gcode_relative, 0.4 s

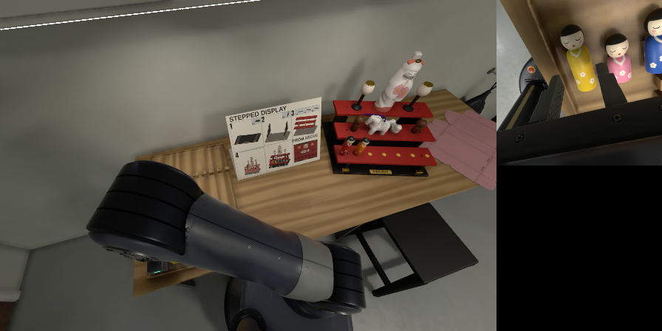R 92 442 79, 0 0 -100, 94 34 0, 42. Base. Head 6 57. Camera 9 163 825, 54 6 -84, 10 -99 0

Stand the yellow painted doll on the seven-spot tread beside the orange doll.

G91 G1 X0.3 Y0.5 Z-32.7 A0.0 B-0.3 C0.0 S42.2
